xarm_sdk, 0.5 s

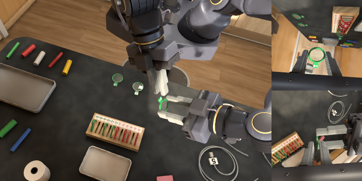R 498 77 190, 30 42 -86, 22 84 49, 12. L 519 107 153, -21 -84 -49, 98 -19 -9, 37. Camera 815 85 659, -52 -11 -84, -32 94 7
right.set_servo_cartesian([498.0, 76.7, 190.3, 150.0, 9.2, 160.3])
right.set_gripper_position(92)
left.set_servo_cartesian([518.8, 107.3, 153.1, -169.1, 59.8, 88.3])
left.set_gripper_position(285)

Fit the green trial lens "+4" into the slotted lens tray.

right.set_servo_cartesian([500.6, 80.8, 183.7, 149.5, 9.7, 160.7])
left.set_servo_cartesian([518.6, 107.0, 153.0, -169.0, 59.7, 88.5])
left.set_gripper_position(224)
